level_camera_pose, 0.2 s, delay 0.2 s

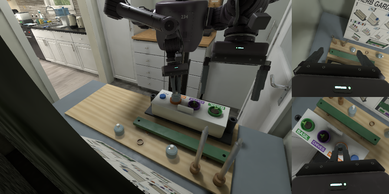R 121 385 555, 7 89 -45, -99 -1 -15, 13. L 199 223 303, -15 89 -43, -94 0 33, 110. Base. Camera 549, -4 60 80, 100 6 0
R530596389507589455401499485013 L550556326485589457406500533110 B500500500

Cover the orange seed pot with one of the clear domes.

R530597389507589455401500485031
